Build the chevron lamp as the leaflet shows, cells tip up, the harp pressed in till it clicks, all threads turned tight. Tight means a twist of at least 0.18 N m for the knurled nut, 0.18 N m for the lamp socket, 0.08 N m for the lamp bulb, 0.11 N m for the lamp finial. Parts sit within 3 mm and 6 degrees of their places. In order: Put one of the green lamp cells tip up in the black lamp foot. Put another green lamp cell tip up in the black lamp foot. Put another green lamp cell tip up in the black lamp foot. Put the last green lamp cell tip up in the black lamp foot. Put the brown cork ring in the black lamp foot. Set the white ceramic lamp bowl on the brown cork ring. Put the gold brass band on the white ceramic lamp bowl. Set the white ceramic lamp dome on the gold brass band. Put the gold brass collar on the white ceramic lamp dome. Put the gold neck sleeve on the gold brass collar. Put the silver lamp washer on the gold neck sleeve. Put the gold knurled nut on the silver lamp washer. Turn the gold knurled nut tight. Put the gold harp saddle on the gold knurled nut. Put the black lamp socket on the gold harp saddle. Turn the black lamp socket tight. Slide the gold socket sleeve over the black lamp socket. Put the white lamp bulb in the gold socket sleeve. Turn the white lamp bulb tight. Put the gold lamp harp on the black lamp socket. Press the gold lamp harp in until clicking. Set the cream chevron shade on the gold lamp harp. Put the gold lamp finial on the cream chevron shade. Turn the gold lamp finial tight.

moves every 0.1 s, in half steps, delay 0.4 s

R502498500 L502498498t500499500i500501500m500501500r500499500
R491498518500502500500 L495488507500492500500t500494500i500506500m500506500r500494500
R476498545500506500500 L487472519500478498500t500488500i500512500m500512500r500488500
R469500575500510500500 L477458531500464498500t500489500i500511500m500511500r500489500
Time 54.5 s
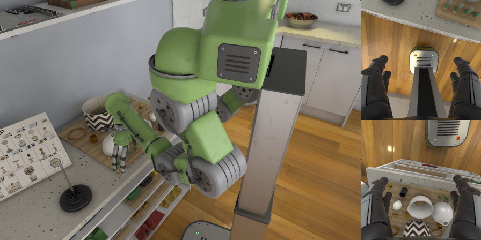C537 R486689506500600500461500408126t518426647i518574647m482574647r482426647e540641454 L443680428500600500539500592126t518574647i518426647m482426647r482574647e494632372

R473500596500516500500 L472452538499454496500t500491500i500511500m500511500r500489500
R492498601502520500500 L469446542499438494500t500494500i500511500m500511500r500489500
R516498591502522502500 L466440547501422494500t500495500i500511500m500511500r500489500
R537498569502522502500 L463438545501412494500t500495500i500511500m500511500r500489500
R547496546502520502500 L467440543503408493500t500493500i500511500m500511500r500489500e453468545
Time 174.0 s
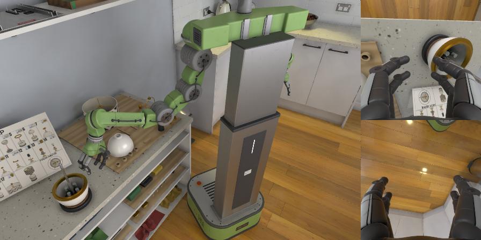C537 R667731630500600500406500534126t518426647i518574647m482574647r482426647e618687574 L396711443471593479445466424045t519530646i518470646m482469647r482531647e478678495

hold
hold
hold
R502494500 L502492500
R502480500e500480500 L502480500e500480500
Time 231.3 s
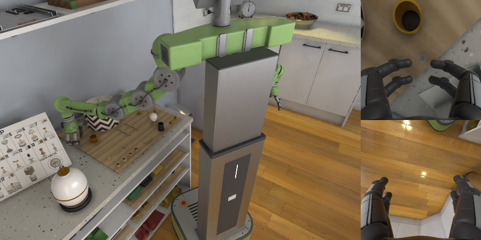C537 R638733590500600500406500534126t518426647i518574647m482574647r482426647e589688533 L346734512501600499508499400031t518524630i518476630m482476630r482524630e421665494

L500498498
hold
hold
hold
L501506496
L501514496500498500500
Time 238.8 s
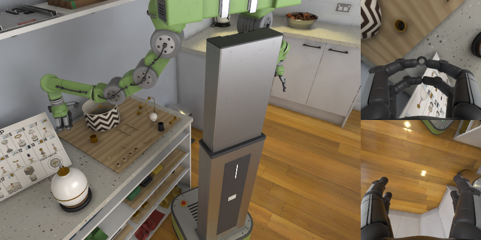C537 R638698590500600500406500534126t518426647i518574647m482574647r482426647e589652533 L352692489499600500528501404012t518515631i518487631m482496629r482511629e429639482

L533466378500452498500
L533472380500456498500
L531476389500460498500
L526482408498468498500
L519486427498476498500
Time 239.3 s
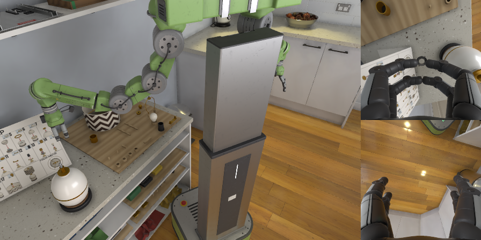C537 R638698590500600500406500534126t518426647i518574647m482574647r482426647e589652533 L361683458499600501563501422012t518515631i518487631m482496629r482511629e435640469

L517490434500480498500
L518492432500480500500
L524496420498480500500
L526500416498480500500
L519512436500486500500
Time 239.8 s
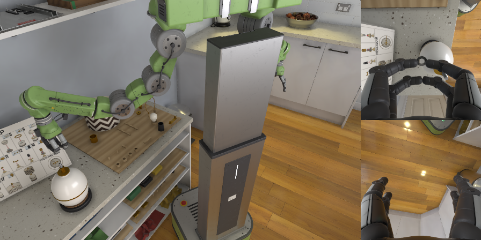C537 R638698590500600500406500534126t518426647i518574647m482574647r482426647e589652533 L367678435500600501582500442012t518515631i518487631m482496629r482511629e436639459

L511520461500492500500
L505514485
hold
L502498502
hold
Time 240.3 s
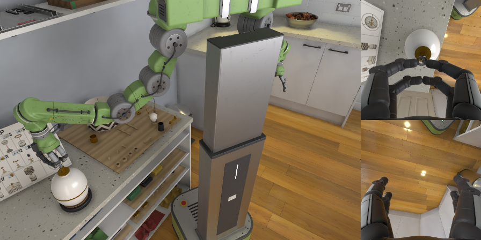C537 R638698589500600500406500534126t518426647i518574647m482574647r482426647e589652534 L371681418500600501589500455012t518515631i518487631m482496629r482511629e437638452

hold
L502500500
L500504498500500502500
L500506498
L502508500
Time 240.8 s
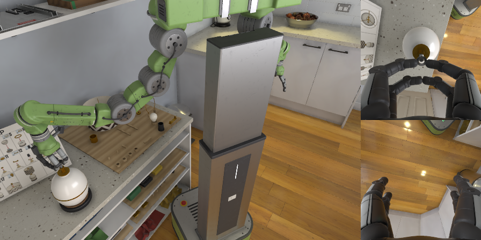C537 R638698590500600500406500534126t518426647i518574647m482574647r482426647e589652533 L372681418500600500589500455012t518515631i518487631m482496629r482511629e437639452

L502510502
L502512502
hold
hold
L502500500
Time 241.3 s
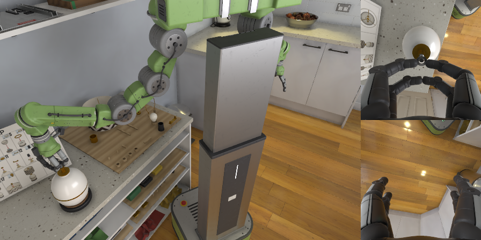C537 R638698590500600500406500534126t518426647i518574647m482574647r482426647e589652533 L371683418499600500589501455012t518515631i518487631m482496629r482511629e438640452

hold
hold
hold
L502498502
hold
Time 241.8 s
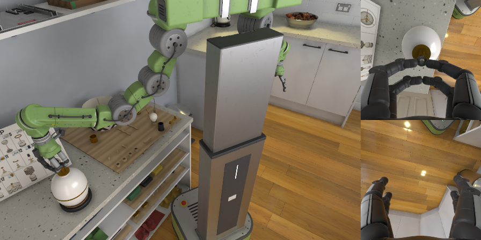C537 R638698590500600500406500534126t518426647i518574647m482574647r482426647e589652533 L371684418499600500589501455012t518515631i518487631m482496629r482511629e438640452

hold
L502512502
L502524502t500497499i500505498
L502520502t500499499i500502499
Lt500501500i500499500m500499500r500501500
Lt500502500m500498500r500502500
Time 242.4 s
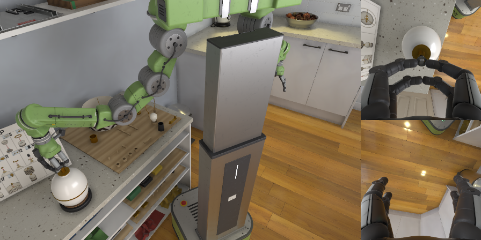C537 R638698589500600500406500534126t518426647i518574647m482574647r482426647e589652533 L371685418499600500589501455012t518515631i518487631m482496629r482511629e438640452

Lt500503500i500497500m500497500r500503500
Lt500506500i500494500m500488501r500507501
Lt500504500m500486502
Lt500502500r500505502
Lr500503501
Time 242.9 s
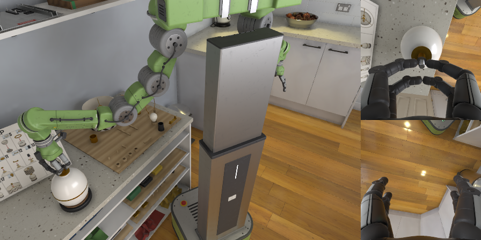C537 R638698590500600500406500534126t518426647i518574647m482574647r482426647e589652533 L371688418499600500589501455015t518517631i518486631m482494629r482512629e439641452

Lt500499500
hold
Lm500499500r500501500
hold
hold
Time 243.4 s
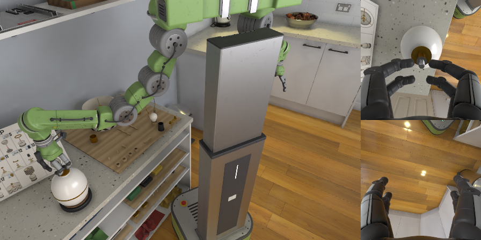C537 R638698590500600500406500534126t518426647i518574647m482574647r482426647e589652533 L371688418499600500589501455024t518520631i518480631m482480631r482520630e439641452

Lt500502502i500498502m500498502r500502502
Lt500513511i500487511m500487511r500513511
Lt500532517i500467517m500467517r500533517
Lt500543513i500458513m500459514r500541514
Lt501534505i500464505m500464505r500536505
Lt501523499i500476499m500476499r500524499
Lt500511498i500488498
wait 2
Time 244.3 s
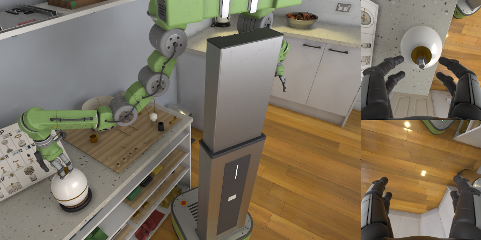C537 R638698590500600500406500534126t518426647i518574647m482574647r482426647e589652533 L371688418499600500589501455099t518558649i518443649m482443649r482557649e439641452

L502472500t500491500i500505500m500506500r500494500
L503448504t500487500i500511500m500511500r500488500
L507446519500504502500t500488500i500511500m500511500r500489500
L515462538500510500500t500492499i500510499m500510499r500490499
L520482555500514500500t500495500i500511500m500511500r500489500
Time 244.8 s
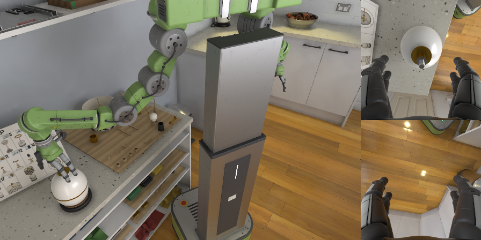C537 R638698590500600500406500534126t518426647i518574647m482574647r482426647e589652533 L371687418499600500589501455126t518574647i518427647m482426647r482574647e439641452

Re500502500 L520498564500518498500t500496500i500511500m500511500r500489500e526504534
Re500504500 L517510570500522498500t500495500i500512500m500512500r500488500e527504538
L514516579500526498500t500494500i500511500m500511500r500489500
L514526599502534500500t500493500i500511500m500511500r500489500
L513532620502544500500t500492500i500512500m500512500r500488500
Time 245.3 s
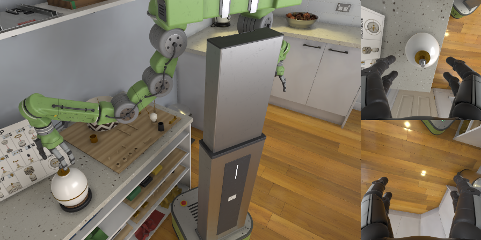C537 R638698589500600500406500534126t518426647i518574647m482574647r482426647e589652533 L374678427498600500586502448096t518557647i518445647m482445647r482555647e442641458

L515536629500552500500t500491500i500512500m500512500r500488500
L515538631500556500500t500491500i500512500m500512500r500488500
L514538625502556498500t500491500i500512500m500512500r500488500
L515536617502556498500t500489500i500512500m500512500r500488500
L513528597502548500500t500488500i500506500m500506500r500494500
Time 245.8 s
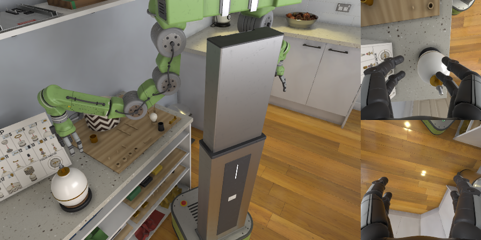C537 R638698590500600500406500534126t518426647i518574647m482574647r482426647e589653534 L378684452499600500565501424069t518547647i518462647m482462647r482538647e451646470

L514524577502538500500t500488500i500505500m500505500r500496500
L516520566502536500500t500495500
L521520571502540502500t500497499i500508498m500508498r500492498
L528526590502550502500t500498500i500501500m500501500r500499500
L535532605500560500500i500501500m500501500r500499500
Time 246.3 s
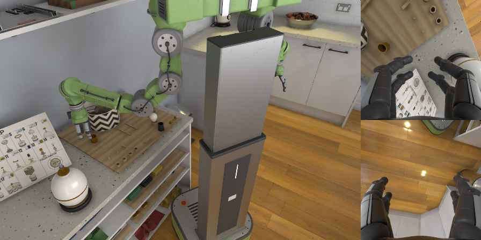C537 R638698590500600500406500534126t518426647i518574647m482574647r482426647e589653534 L381693482500600500523500403037t518530647i518477647m482477647r482523647e456650479

L534530600500556500500t500495499i500504499m500504499r500495499
L531526584502548500500t500497500i500498500m500498500r500502500
L528520566502540500500
L531516557502536500500
L540518566502540500500
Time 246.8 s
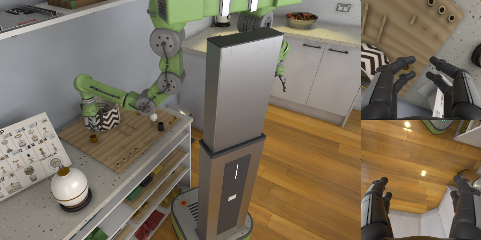C537 R638698590500600500406500534126t518426647i518574647m482574647r482426647e589653534 L388700506500600500479499402027t518524647i518481646m482481646r482519646e461653485

L550520576500544500500
L547520569500540500500
L540516556502534500500
L543516559502534500500
L549518568502538500500
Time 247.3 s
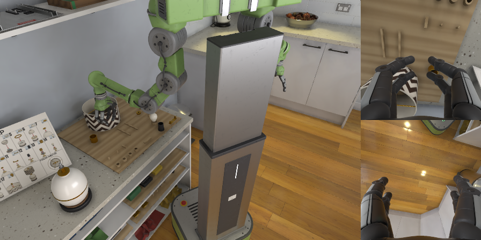C537 R638698590500600500406500534126t518426647i518574647m482574647r482426647e589653534 L397706525500600500444500417026t518521646i518480646m482480646r482521646e465654489

L554516576502542500500
L554514576502542500500
L547510567502534500500
L535506557502526500500
L526508554500524500500
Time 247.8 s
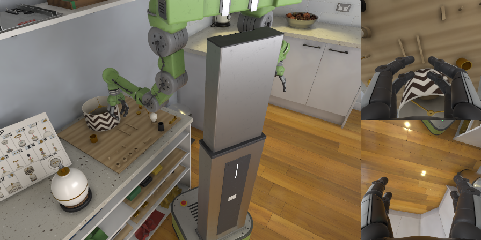C537 R638698590500600500406500534126t518426647i518574647m482574647r482426647e589653534 L409711543500600500419500441026t518521647i518479646m482479646r482521646e468654494

L523512559500524500500
L513520561502524500500
L505528560502520500500
L498534557502518500500
L498536555502516500500
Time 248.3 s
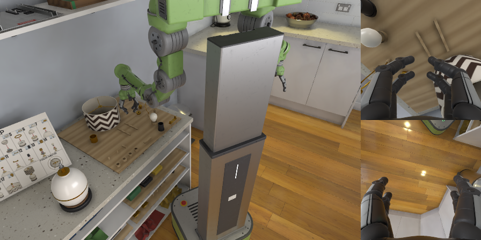C537 R638698590500600500406500534126t518426647i518574647m482574647r482426647e589653534 L419714560500600499406499466026t518521646i518479646m482479646r482521646e467653502

L503538552502514502500
L513538550502514502500
L520536543502512500500
L522528533502510500500
L515516516
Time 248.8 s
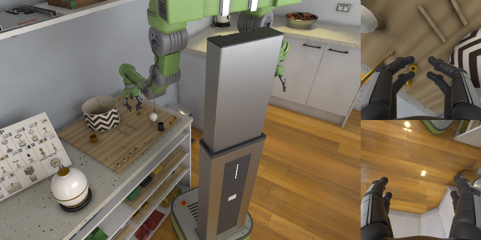C537 R638698590500600500406500534126t518426647i518574647m482574647r482426647e589653533 L420722576500600499401500483026t518521647i518479646m482479646r482521646e462648514

hold
hold
hold
hold
hold
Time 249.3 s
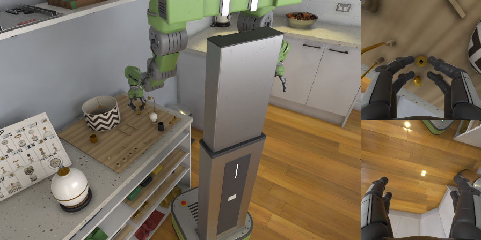C537 R638698590500600500406500534126t518426647i518574647m482574647r482426647e589653533 L425730585500600499400500491026t518521647i518479646m482479646r482521646e461645521

L498500498
L495500497
hold
hold
hold
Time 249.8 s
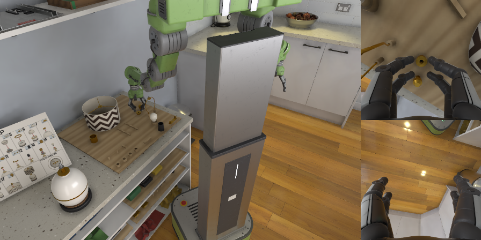C537 R638698590500600500406500534126t518426647i518574647m482574647r482426647e589653533 L424730585500600500400500491026t518521647i518479646m482479646r482521646e461645521

L500506498
L502516500
L502530500
L500536500
L499526496
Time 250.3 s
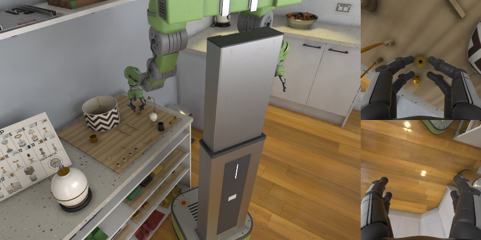C537 R638698590500600500406500534126t518426647i518574647m482574647r482426647e589653533 L424730585500600500400500491026t518521647i518479646m482479646r482521646e461645521

L500508498
hold
Lt500497500i500502500m500502500r500498500
Lt500495500i500504500m500504500r500496500
Lt500495500i500504500m500504500r500496500
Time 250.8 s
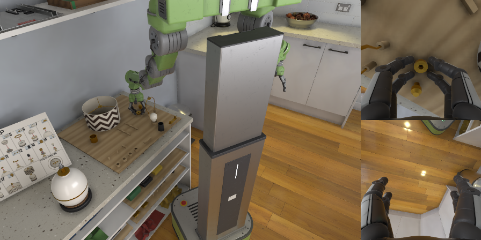C537 R638698590500600500406500534126t518426647i518574647m482574647r482426647e589653533 L424737585500600499400500491026t518521647i518479646m482479646r482521646e460643524

Lt500495500i500504500m500504500r500496500
Lt500495500i500504500m500505500r500496500
Lt500495500i500504500r500496500
Lt500495500i500504500m500505500r500496500
Lt500495500i500505500m500505500r500496500
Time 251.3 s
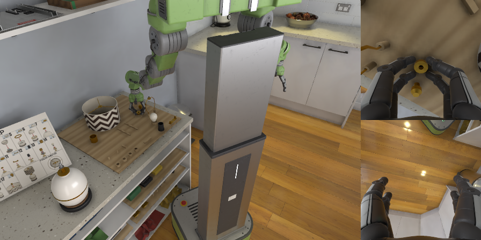C537 R638698590500600500406500534126t518426647i518574647m482574647r482426647e589653533 L424737585500600500400500491016t518516646i518483646m482483646r482517646e460643524

Lt500495500i500505500m500505500r500496500
Lt500500499i500501500m500501500r500495500
Lt500497498i500504498m500504498r500496498
Lt500494497i500509496m500509496r500492496
Lt500495498i500507497m500508497r500494497
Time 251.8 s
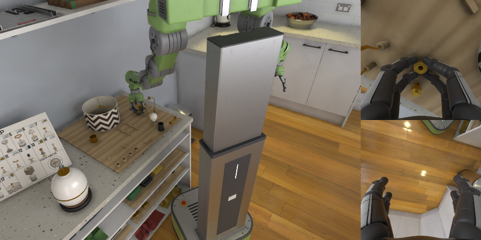C537 R638698590500600500406500534126t518426647i518574647m482574647r482426647e589653533 L424737585500600500400500491005t518509647i518488647m482489647r482512647e460643523

Lm500506498
hold
hold
L497476484
L492454465
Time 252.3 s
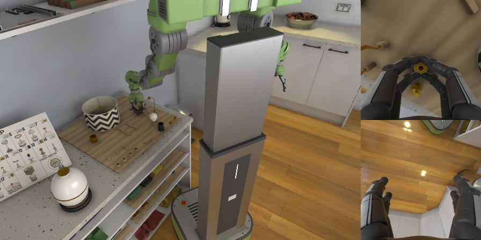C537 R638698590500600500406500534126t518426647i518574647m482574647r482426647e589653533 L424737585500600500400500491000t519507646i518492645m482493646r482509645e460643524

L484440432
L476436403t500496499i500506498m500506498r500495498
L474440389500500500500t500495498i500507497m500507497r500494497
L475450395r500493497
L480466414t499494498i500507497m500507497
L484476434
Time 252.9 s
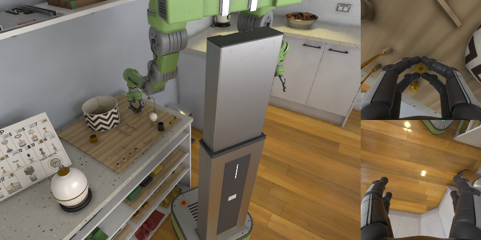C537 R638698590500600499406500534126t518426647i518574647m482574647r482426647e589653533 L422727575500600500400500491000t519507646i518492645m482493646r482509645e464651509

L487484448t499495498
L488486455
L493492471
hold
hold
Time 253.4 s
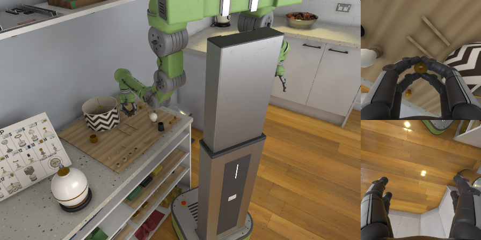C537 R638698590500600500406500534126t518426647i518574647m482574647r482426647e589653534 L416717553499600501400499491000t519506646i518492645m482494645r482508645e469655495

L500498500
hold
B500501500
B499502500
B498503500
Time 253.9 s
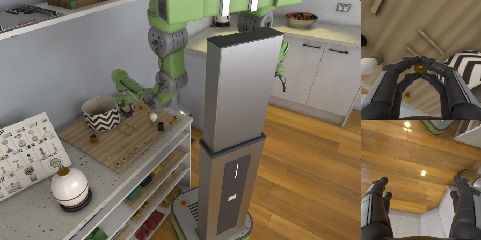C537 R638698590500600500406500534126t518426647i518574647m482574647r482426647e589653534 L415716548500600500400500491000t519506646i518492645m482494645r482508645e470655494

B497504500
B497505500
B497506500
B496507500
B495507500
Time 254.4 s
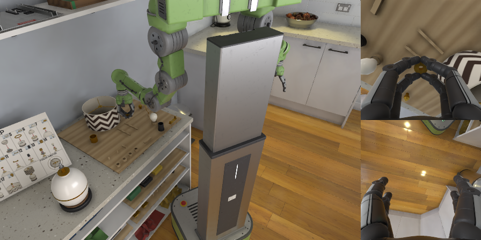C537 R637698589500600499406500534126t518426647i518574647m482574647r482426647e588653532 L415716548500600500400499491000t519506646i518492645m482494645r482508645e469655492

B495508500
B495509500
B495509500
B494509500
B494509500
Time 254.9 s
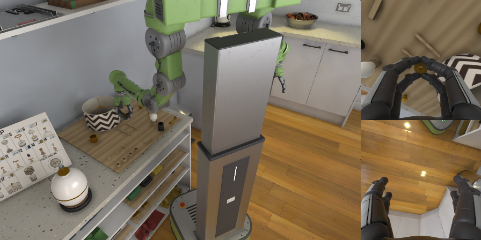C537 R635698586500600500406500534126t518426647i518574647m482574647r482426647e586653529 L412716544500600500400500491000t519506646i518492645m482494645r482508645e467655489

B494510500
B495509500
B495509500
B495508500
B496507500
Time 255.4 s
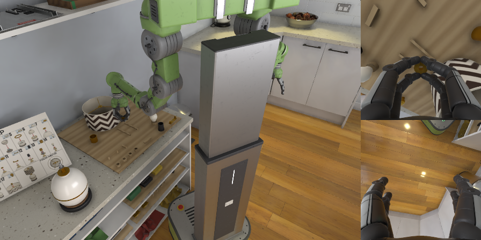C537 R632698581500600500406500534126t518426647i518574647m482574647r482426647e583653524 L409716539500600500400500491000t519506646i518492645m482494645r482508645e464655484

B496506500
B497506500
B497505500
B498504500
hold
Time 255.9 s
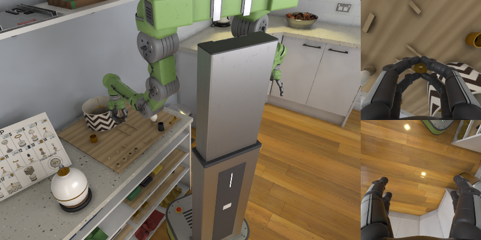C537 R629698577500600500406500534126t518426647i518574647m482574647r482426647e580653520 L406716535500600500400500491000t519506646i518492645m482494645r482508645e461655480

B499501500
hold
hold
B500501500
B499502500
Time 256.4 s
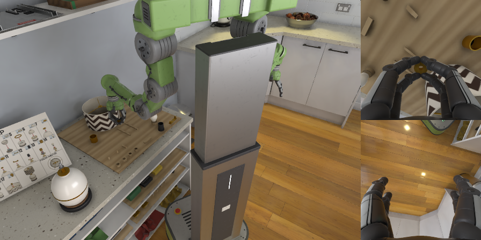C537 R628698575500600500406500534126t518426647i518574647m482574647r482426647e579653519 L405716533500600500400500491000t519506646i518492645m482494645r482508645e460655479

hold
B499502500
B499503500
B498503500
B498503500
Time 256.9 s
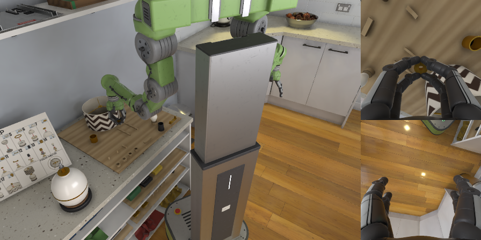C537 R628698575500600499406500534126t518426647i518574647m482574647r482426647e579653518 L405716533499600500400499491000t519506646i518492645m482494645r482508645e460655478

B498503500
B498504500
B497504500
B497505500
B497505500
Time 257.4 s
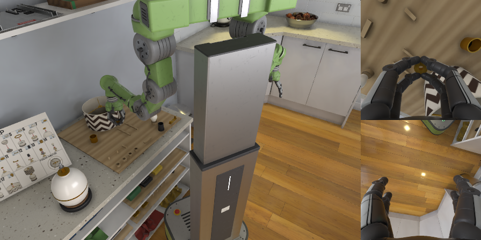C537 R627698573500600500406500534126t518426647i518574647m482574647r482426647e577653517 L404716532500600500400500491000t519506646i518492645m482494645r482508645e459655477

B498505500
B497504500
B497504500
B497505500
B498505500
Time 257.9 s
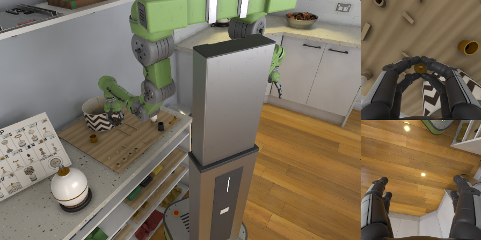C537 R625698571500600500406500534126t518426647i518574647m482574647r482426647e576653514 L402716529500600500400500491000t519506646i518492645m482494645r482508645e457655475

B497505500
B497504500
B497504500
B498504500
B498504500
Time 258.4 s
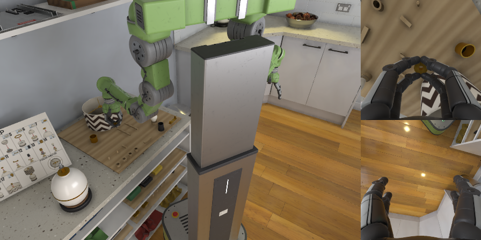C537 R624698569500600500406500534126t518426647i518574647m482574647r482426647e574653512 L401716527500600500400499491000t519506646i518492645m482494645r482508645e455655472

B498504500
B498504500
B498503500
B498503500
B498503500
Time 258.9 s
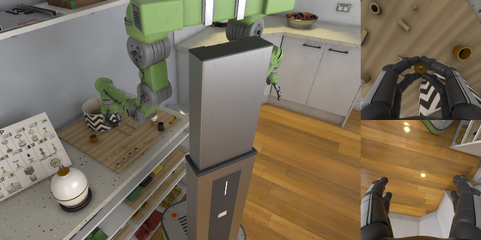C537 R622698567500600500406500534126t518426647i518574647m482574647r482426647e573653510 L400716525500600500400500491000t519506646i518492645m482494645r482508645e454655470

hold
B499501500
hold
hold
hold
